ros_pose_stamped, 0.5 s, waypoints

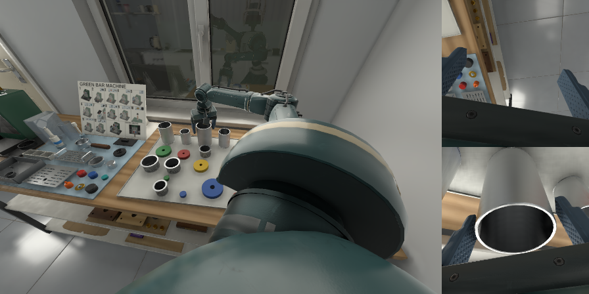R 468 -583 102, 21 -15 -97, 59 81 0, 91. L 480 32 352, 0 0 -100, 0 100 0, 110. Base. Head -60 40. Camera 72 -73 517, 38 -66 -64, -87 -50 0
right_pose: {position: {x: 0.4682, y: -0.5833, z: 0.1025}, orientation: {x: 0.306, y: 0.943, z: -0.041, w: 0.124}}
right_gripper: {position: 0.0906}
left_pose: {position: {x: 0.4796, y: 0.0315, z: 0.3517}, orientation: {x: 0.000, y: -1.000, z: 0.000, w: 0.000}}
left_gripper: {position: 0.1100}
base: {forward: 0.0000, left: 0.0000, turn_left: 0.000}
head: {pan: -1.046, tilt: 0.699}

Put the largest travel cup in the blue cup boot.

right_pose: {position: {x: 0.4681, y: -0.5831, z: 0.1025}, orientation: {x: 0.304, y: 0.944, z: -0.042, w: 0.122}}
right_gripper: {position: 0.0646}
left_pose: {position: {x: 0.4796, y: 0.0313, z: 0.3517}, orientation: {x: 0.000, y: -1.000, z: 0.000, w: 0.000}}
base: {forward: 0.0000, left: 0.0001, turn_left: 0.000}
